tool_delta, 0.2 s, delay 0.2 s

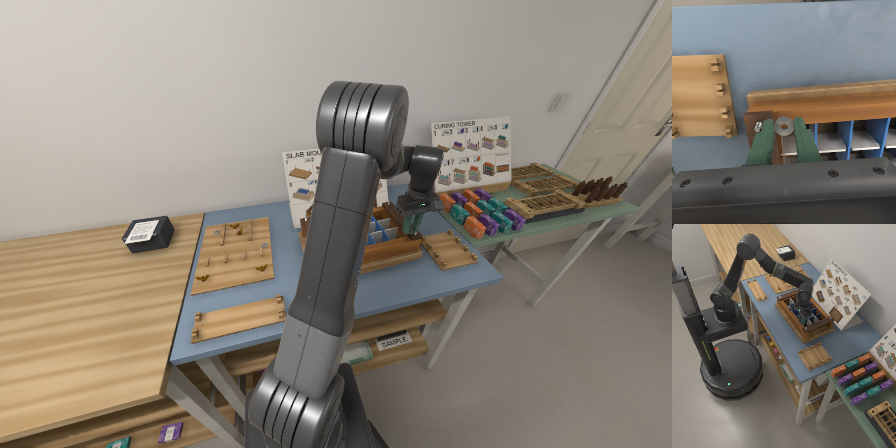R 234 494 596, 0 100 0, -95 0 -32, 22. Base. Camera 1490, 0 62 78, 100 0 0

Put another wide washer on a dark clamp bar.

R488466510500500500498 B500500500
